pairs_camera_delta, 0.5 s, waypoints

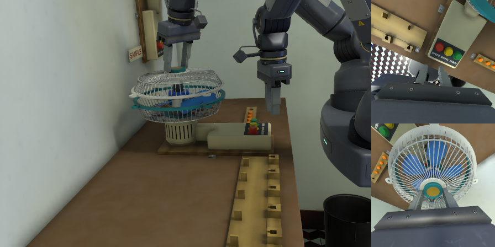R -26 -160 1026, -10 86 51, -77 26 -58, 49. L 226 -39 975, 7 95 31, -13 -30 94, 28. Base. Camera 407, -8 -95 -31

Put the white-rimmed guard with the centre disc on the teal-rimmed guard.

R: position x=+4 y=+21 z=+7 rotation rx=+0.1 ry=-0.4 rz=-0.3 grip=-6 | L: position x=+0 y=+0 z=+0 | base forward=+0 left=+1 turn_left=+0.0
